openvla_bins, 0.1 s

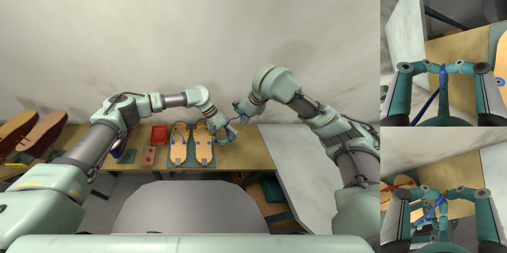R 235 -49 571, 5 31 95, 71 66 -25, 12, tips 0 -16 132, 11 6 132, -11 6 131. L 179 62 569, 60 75 29, -80 60 8, 7, tips 0 12 132, 11 -7 131, -9 -5 131. Base. Head 0 49. Camera 580, 0 -66 -75

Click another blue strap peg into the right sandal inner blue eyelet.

122 132 129 124 127 140 0 128 128 128 128 128 128 128 128 128 118 126 127 136 131 138 1 128 128 128 128 128 128 128 128 128 128 128 128 128 128
